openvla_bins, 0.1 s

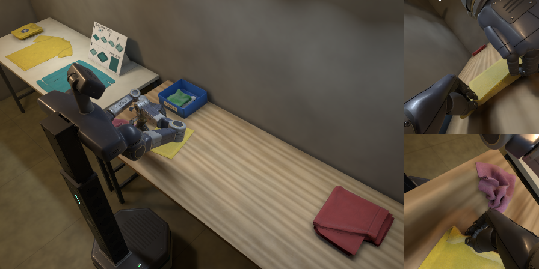R -334 19 2120, 46 78 43, -74 7 67, 0, tips 15 36 125, 23 50 126, 4 50 126, -13 47 122, -28 49 110. L -254 -84 2219, 46 78 43, -74 6 67, 0, tips 15 -39 126, 23 -53 127, 1 -50 127, -13 -47 122, -28 -49 109. Base. Camera 2305, -6 -72 -69

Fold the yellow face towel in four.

127 128 130 127 130 126 0 128 128 128 128 128 128 128 128 128 128 128 128 128 128 128 127 128 130 126 129 128 0 128 128 128 128 128 128 128 128 128 128 128 128 128 128 128 128 128 128
